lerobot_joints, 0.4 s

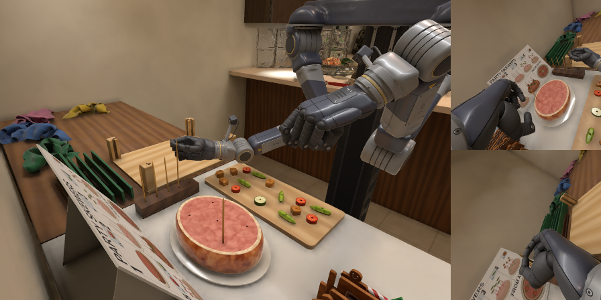R joints -64 31 100 78 135 -27 -70, 609 -263 177, 94 26 22, 26 -97 0, 0, tips 18 38 106, 19 52 108, 7 45 62, -10 42 56, -22 42 51. L joints -6 48 14 93 27 -105 -23, 559 109 282, 4 -24 -97, -81 56 -17, 14, tips 17 -27 106, 17 -68 108, 6 -44 75, -10 -40 66, -21 -39 60. Torso joints 619. Base. Camera 965 328 489, -62 -66 -43, -73 68 1
{"right_j1.pos": -64.2, "right_j2.pos": 31.5, "right_j3.pos": 100.5, "right_j4.pos": 77.6, "right_j5.pos": 135.3, "right_j6.pos": -26.8, "right_j7.pos": -69.9, "right_grip.pos": 0, "right_thumb_x.pos": 18.0, "right_thumb_y.pos": 38.1, "right_thumb_z.pos": 106.0, "right_index_x.pos": 19.2, "right_index_y.pos": 51.5, "right_index_z.pos": 108.1, "right_middle_x.pos": 6.7, "right_middle_y.pos": 44.9, "right_middle_z.pos": 62.5, "right_ring_x.pos": -10.4, "right_ring_y.pos": 42.3, "right_ring_z.pos": 55.9, "right_little_x.pos": -22.0, "right_little_y.pos": 41.5, "right_little_z.pos": 51.1, "left_j1.pos": -6.2, "left_j2.pos": 48.0, "left_j3.pos": 13.6, "left_j4.pos": 92.7, "left_j5.pos": 26.5, "left_j6.pos": -105.0, "left_j7.pos": -23.0, "left_grip.pos": 15, "left_thumb_x.pos": 17.1, "left_thumb_y.pos": -26.6, "left_thumb_z.pos": 106.0, "left_index_x.pos": 17.3, "left_index_y.pos": -67.8, "left_index_z.pos": 107.7, "left_middle_x.pos": 6.2, "left_middle_y.pos": -43.6, "left_middle_z.pos": 74.5, "left_ring_x.pos": -9.7, "left_ring_y.pos": -40.2, "left_ring_z.pos": 65.6, "left_little_x.pos": -21.4, "left_little_y.pos": -39.1, "left_little_z.pos": 59.8, "t1.pos": 618.6, "forward.pos": 0.0, "left.pos": 0.0, "turn_left.pos": 0.0}

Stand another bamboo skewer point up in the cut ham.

{"right_j1.pos": -76.4, "right_j2.pos": 23.8, "right_j3.pos": 93.6, "right_j4.pos": 86.2, "right_j5.pos": 131.5, "right_j6.pos": -15.8, "right_j7.pos": -57.7, "right_grip.pos": 0, "right_thumb_x.pos": 18.2, "right_thumb_y.pos": 42.8, "right_thumb_z.pos": 103.8, "right_index_x.pos": 20.2, "right_index_y.pos": 47.2, "right_index_z.pos": 105.3, "right_middle_x.pos": 6.7, "right_middle_y.pos": 44.9, "right_middle_z.pos": 62.4, "right_ring_x.pos": -10.7, "right_ring_y.pos": 42.6, "right_ring_z.pos": 55.6, "right_little_x.pos": -21.5, "right_little_y.pos": 41.1, "right_little_z.pos": 51.4, "left_j1.pos": -6.2, "left_j2.pos": 48.0, "left_j3.pos": 13.6, "left_j4.pos": 92.6, "left_j5.pos": 26.5, "left_j6.pos": -104.9, "left_j7.pos": -23.0, "left_grip.pos": 15, "left_thumb_x.pos": 17.1, "left_thumb_y.pos": -26.5, "left_thumb_z.pos": 106.0, "left_index_x.pos": 16.6, "left_index_y.pos": -67.4, "left_index_z.pos": 107.8, "left_middle_x.pos": 6.2, "left_middle_y.pos": -43.7, "left_middle_z.pos": 74.7, "left_ring_x.pos": -9.7, "left_ring_y.pos": -40.2, "left_ring_z.pos": 65.4, "left_little_x.pos": -21.2, "left_little_y.pos": -39.1, "left_little_z.pos": 60.0, "t1.pos": 618.7, "forward.pos": -0.2, "left.pos": -0.1, "turn_left.pos": 0.0}
